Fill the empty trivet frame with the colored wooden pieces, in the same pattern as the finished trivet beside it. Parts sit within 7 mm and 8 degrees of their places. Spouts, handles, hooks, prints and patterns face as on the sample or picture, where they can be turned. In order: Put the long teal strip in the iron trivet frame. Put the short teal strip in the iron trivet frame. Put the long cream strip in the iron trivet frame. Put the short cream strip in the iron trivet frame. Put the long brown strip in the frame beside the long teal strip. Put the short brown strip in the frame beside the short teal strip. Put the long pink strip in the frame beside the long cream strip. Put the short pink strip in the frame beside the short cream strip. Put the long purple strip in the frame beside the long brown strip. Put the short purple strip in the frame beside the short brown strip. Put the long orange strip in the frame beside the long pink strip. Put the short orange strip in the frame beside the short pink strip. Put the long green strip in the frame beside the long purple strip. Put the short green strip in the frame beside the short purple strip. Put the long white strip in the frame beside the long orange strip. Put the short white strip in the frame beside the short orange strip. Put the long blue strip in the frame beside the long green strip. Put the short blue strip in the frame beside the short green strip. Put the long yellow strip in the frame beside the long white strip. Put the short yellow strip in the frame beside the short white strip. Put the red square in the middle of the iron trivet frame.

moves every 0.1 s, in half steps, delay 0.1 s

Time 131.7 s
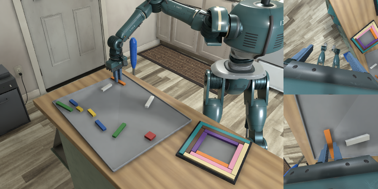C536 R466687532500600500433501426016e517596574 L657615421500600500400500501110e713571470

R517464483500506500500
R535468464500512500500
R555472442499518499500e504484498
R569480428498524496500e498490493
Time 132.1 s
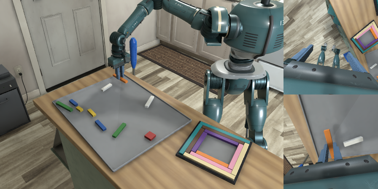C536 R473680524500600500427500431016e518592574 L657615421500600500400500501110e713571470

R575488422498526496500
R576498420498526496500
R575500419498526496500
R573500421498526496500
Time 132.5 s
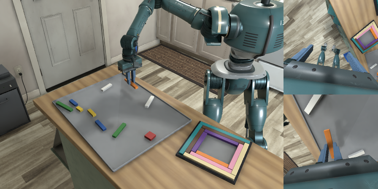C536 R487679509503600499417502444016e517591571 L657615421500600500400500501110e713571470

R575500422498526496500
R575500422498528496500e478518462
R575500422498528496500e475528457
R575500419498526496500
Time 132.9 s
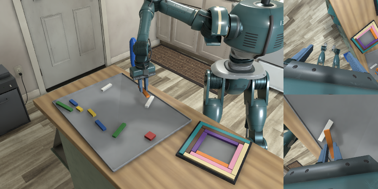C536 R505679490505600497407504464016e511594560 L657615421500600500400500501110e713571470

R573500421498526496500
R575502422498526496500
R575500422500528497500
R573500421500528497500
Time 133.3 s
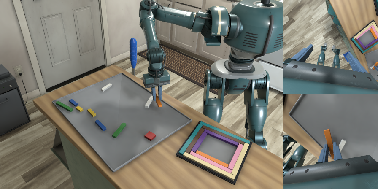C536 R521679473507600496402506482016e506603547 L657615421500600500400500501110e713571470

R573500421500526494500
R573500421500526494500
R573500421498526496500
R573500421498526496500
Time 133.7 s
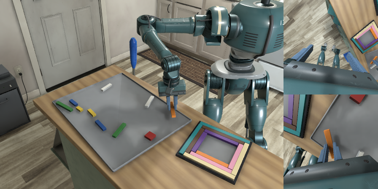C536 R536679456509599494400510502016e504616529 L657615421500600500400500501110e713571470

R573500421500526494500
R575500419501526496500
R576500420501526496500e536544404
R575500419500526494500
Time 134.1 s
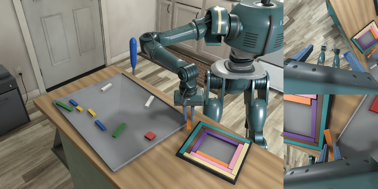C536 R552679438512599493403513521016e510628508 L657615421500600500400500501110e713571470

R573498421500526494500
R575500422500526494500
R573500421501526496500
R573502421501526496500
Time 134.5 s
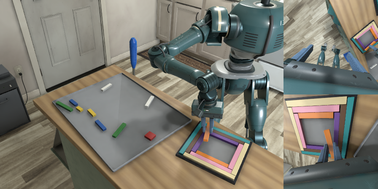C536 R568679421514599492409516539016e522634490 L657615421500600500400500501110e713571470

R568508426500524494500
R559516435498522496500
R543518452500516497500
R529512470500510497500
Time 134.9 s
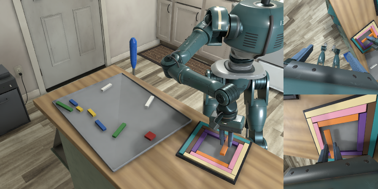C536 R580681408515598490417518552016e532636480 L657615421500600500400500501110e713571470

R512506487
R503502497
hold
hold
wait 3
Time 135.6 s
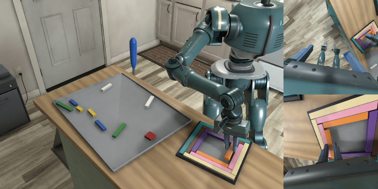C536 R582682406516598489418519554016e536637476 L657615421500600500400500501110e713571470

R501508499
R503518497
R503524497
R501522499
R503516497
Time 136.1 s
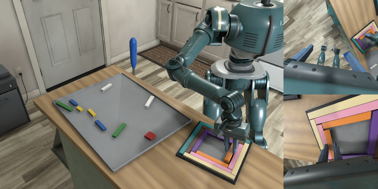C536 R583686405516598490418519554016e537638476 L657615421500600500400500501110e713571470

R507508496
hold
R501500499500500500510
R501500499499500499508
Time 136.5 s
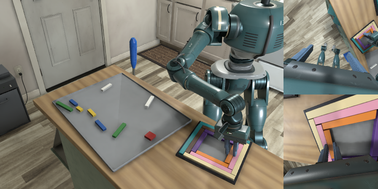C536 R583688405515598490418519555017e538639476 L657615421500600500400500501110e713571470

hold
hold
hold
hold
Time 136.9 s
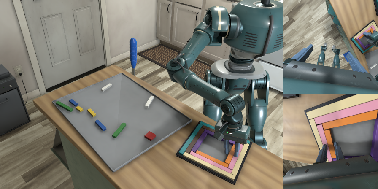C536 R584688405516598489418519554024e538639476 L657615421500600500400500501110e713571470

R500484500
R500466500
R500456500
R500460500
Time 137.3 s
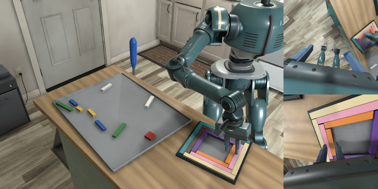C536 R584682405516598489418519554024e537637476 L657615421500600500400500501110e713571470

R500476500
R500490500
hold
hold
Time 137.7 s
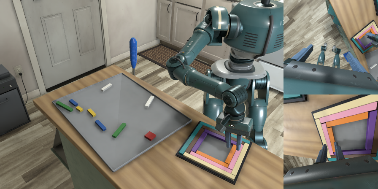C536 R584679405516598489418519554024e537635475 L657615421500600500400500501110e713571470

hold
B500497500
B498491500
B497485500
B496479500
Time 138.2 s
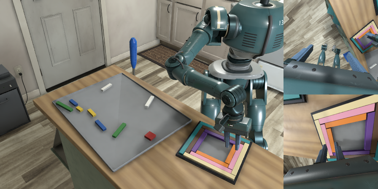C536 R581679405516598489418519554024e534635476 L654615422499600501400499501110e710571471

B495474500
B494470500
B494468500
B493466500
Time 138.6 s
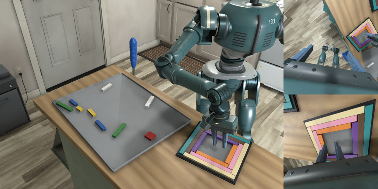C536 R568679408516598489418519554024e522635478 L642615425500600500400500501110e698571473

B493464500
B493464500
B493465500
B494467500
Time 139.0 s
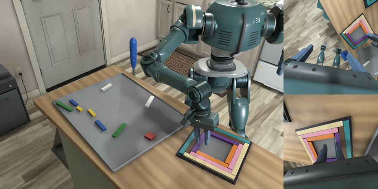C536 R553679411516598489418519554024e506635482 L626615428500600500400500501110e682571476

B494471500
B495475500
B496480500
B497485500
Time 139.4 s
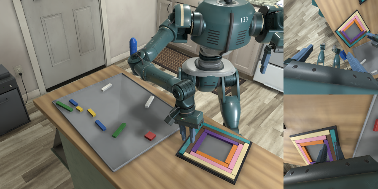C536 R543679414516598489418519554024e497635484 L616615430500600500400500501110e673571478

B498491500
hold
hold
R478500512499492501506
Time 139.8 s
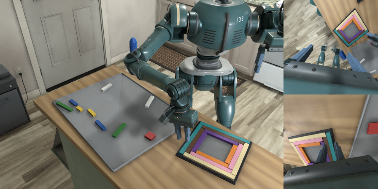C536 R540679414516598489418519554024e493635485 L613615431500600500400500501110e669571479

R450500524499482501500
R420500537499474501500
R405500545497468503500
R396502548497464503500
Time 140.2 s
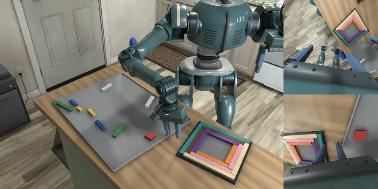C536 R525679421516598490410519539030e482634494 L613615431500600501400500501110e669571479

R395500549497464503500
R395500549499464504500
R395500549497464506500
R395500549497464506500
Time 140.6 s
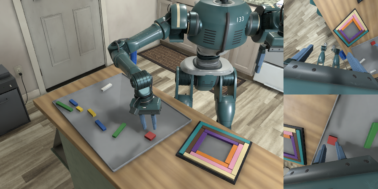C536 R502679432516598492402517513030e471631508 L613615431500600501400499501110e669571479

R395500549499464504500
R395500549499464504500
R396500548500464506500
R396500548499464507500
